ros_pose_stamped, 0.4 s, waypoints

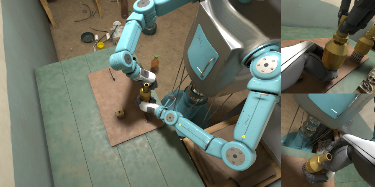R 409 54 947, 0 0 -100, -94 34 0, 18, tips 15 31 124, 24 64 125, 6 63 125. L 410 55 827, -11 -80 -59, -99 15 -1, 42, tips 14 -17 124, 21 -74 125, 4 -75 125. Base. Camera 569 457 1664, -15 -45 -88, -96 26 3
right_pose: {position: {x: 0.4095, y: 0.0542, z: 0.9467}, orientation: {x: 0.575, y: -0.818, z: 0.000, w: 0.000}}
right_gripper: {position: 0.0175}
right_thumb: {thumb_x: 0.0151, thumb_y: 0.0311, thumb_z: 0.1236}
right_index: {index_x: 0.0236, index_y: 0.0638, index_z: 0.1250}
right_middle: {middle_x: 0.0059, middle_y: 0.0634, middle_z: 0.1246}
left_pose: {position: {x: 0.4104, y: 0.0553, z: 0.8272}, orientation: {x: 0.580, y: -0.676, z: 0.300, w: 0.342}}
left_gripper: {position: 0.0423}
left_thumb: {thumb_x: 0.0145, thumb_y: -0.0172, thumb_z: 0.1243}
left_index: {index_x: 0.0209, index_y: -0.0739, index_z: 0.1254}
left_middle: {middle_x: 0.0036, middle_y: -0.0750, middle_z: 0.1250}
base: {forward: 0.0000, left: 0.0000, turn_left: 0.000}

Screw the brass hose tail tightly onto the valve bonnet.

right_pose: {position: {x: 0.4098, y: 0.0542, z: 0.9466}, orientation: {x: 0.238, y: -0.971, z: 0.003, w: 0.000}}
right_gripper: {position: 0.0025}
right_thumb: {thumb_x: 0.0165, thumb_y: 0.0434, thumb_z: 0.1201}
right_index: {index_x: 0.0227, index_y: 0.0576, index_z: 0.1232}
right_middle: {middle_x: 0.0059, middle_y: 0.0569, middle_z: 0.1226}
left_pose: {position: {x: 0.4097, y: 0.0558, z: 0.8278}, orientation: {x: 0.702, y: -0.547, z: 0.361, w: 0.278}}
left_gripper: {position: 0.0280}
left_thumb: {thumb_x: 0.0202, thumb_y: -0.0562, thumb_z: 0.1113}
left_index: {index_x: 0.0205, index_y: -0.0503, index_z: 0.1185}
left_middle: {middle_x: 0.0047, middle_y: -0.0608, middle_z: 0.1213}
base: {forward: 0.0001, left: -0.0001, turn_left: 0.000}
